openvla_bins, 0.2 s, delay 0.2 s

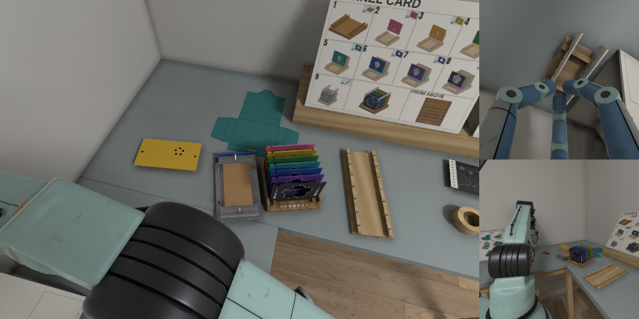R -379 174 545, 0 55 83, -28 80 -53, 10, tips 0 -13 147, 11 7 146, -11 7 146. Base. Camera 638, 0 -56 -83

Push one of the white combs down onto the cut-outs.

128 128 128 128 127 127 18 128 128 128 128 128 128 128 128 128 128 128 128
